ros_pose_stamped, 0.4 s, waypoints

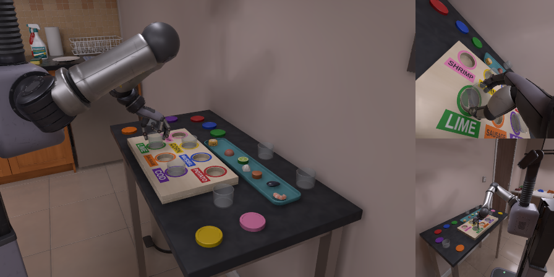R 406 -44 920, 0 0 -100, 83 -56 0, 43, tips 12 9 104, 20 66 106, 5 65 105, -8 36 47. Base. Camera -124 -900 1336, 61 69 -40, 74 -67 -2
pose: {position: {x: 0.4058, y: -0.0441, z: 0.9199}, orientation: {x: 0.884, y: 0.467, z: -0.001, w: 0.001}}
gripper: {position: 0.0435}
thumb: {thumb_x: 0.0124, thumb_y: 0.0093, thumb_z: 0.1044}
index: {index_x: 0.0203, index_y: 0.0659, index_z: 0.1055}
middle: {middle_x: 0.0052, middle_y: 0.0648, middle_z: 0.1054}
ring: {ring_x: -0.0085, ring_y: 0.0355, ring_z: 0.0468}
base: {forward: 0.0000, left: 0.0000, turn_left: 0.000}

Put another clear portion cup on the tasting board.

pose: {position: {x: 0.4057, y: -0.0440, z: 0.9075}, orientation: {x: 0.883, y: 0.469, z: 0.001, w: -0.003}}
gripper: {position: 0.0286}
thumb: {thumb_x: 0.0128, thumb_y: 0.0213, thumb_z: 0.1034}
index: {index_x: 0.0191, index_y: 0.0591, index_z: 0.1051}
middle: {middle_x: 0.0052, middle_y: 0.0589, middle_z: 0.1042}
ring: {ring_x: -0.0085, ring_y: 0.0351, ring_z: 0.0471}
base: {forward: 0.0006, left: 0.0000, turn_left: 0.001}
